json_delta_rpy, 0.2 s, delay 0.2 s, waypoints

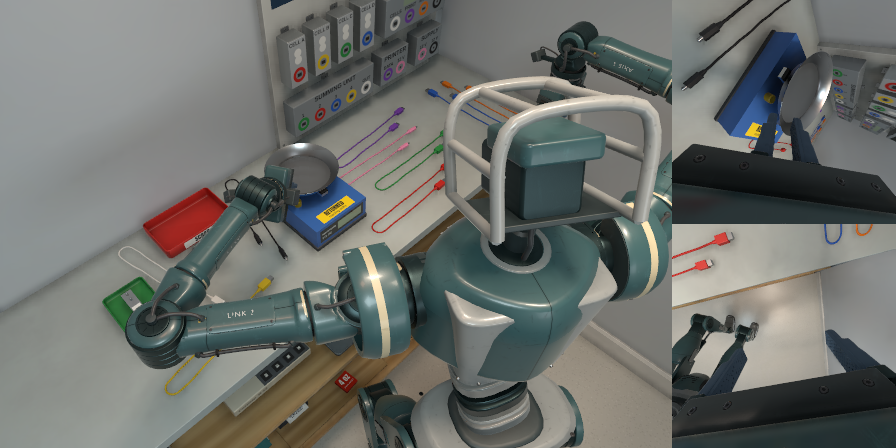R 463 -342 209, -1 0 -100, 50 -87 0, 110. L 441 282 161, 64 -36 -68, 59 -34 73, 20. Base. Camera -384 357 1003, 64 -14 -76, -23 -97 -2

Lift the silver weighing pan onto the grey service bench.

{"right": {"position": {"x": 0.0, "y": -0.4, "z": 1.0}}, "left": {"position": {"x": 1.8, "y": 0.5, "z": -0.3}, "rotation": {"roll": -1.1, "pitch": -1.4, "yaw": 7.5}}, "base": {"forward": -0.2, "left": 0.1, "turn_left": 0.0}}
